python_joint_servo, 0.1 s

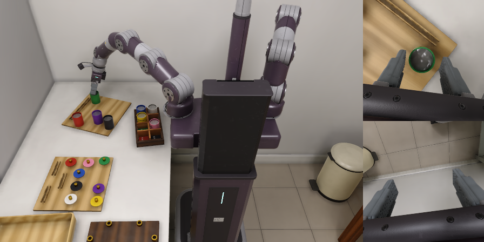R joints 19 9 41 117 0 13 -19, 310 -273 112, 0 0 -100, 0 100 0, 94. L joints 46 66 1 63 -25 41 -110, 418 652 100, -6 34 -94, 99 15 -1, 58. Torso joints 716. Base. Camera -930 191 1072, 74 -1 -67, -1 -100 1
right.servo_j([0.331, 0.153, 0.720, 2.042, 0.002, 0.228, -0.334])
right.gripper.move(0.094)
left.servo_j([0.808, 1.146, 0.011, 1.106, -0.440, 0.711, -1.917])
left.gripper.move(0.058)
torso.move(0.716)
base.move(0.000, 0.000, 0.000)

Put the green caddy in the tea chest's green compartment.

left.servo_j([0.808, 1.190, 0.025, 1.083, -0.457, 0.679, -1.894])
